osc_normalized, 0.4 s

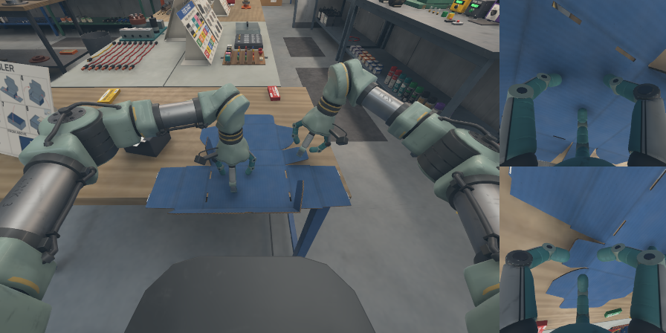R 605 -170 47, 0 26 -97, -1 97 26, 45, tips 0 -29 132, 27 16 133, -27 16 133. L 515 45 17, 0 -1 -100, 49 87 -1, 73, tips 0 43 147, 39 -22 147, -39 -23 147. Base. Head 0 46. Camera 104 -1 491, 69 0 -72, 0 -100 0

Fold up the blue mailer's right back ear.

[0.000, 0.092, -0.117, 0.024, 0.001, 0.000, 0.34, 0.000, 0.000, 0.000, 0.000, 0.000, 0.000, 0.000, 0.000, 0.000, 0.000, 0.000, 0.000, 0.000, 0.000, 0.000, -0.05, 0.000, 0.002, -0.006, 0.000, 0.000, 0.000, 0.004, 0.009, 0.000, 0.000, 0.000, 0.000, 0.000, 0.000]
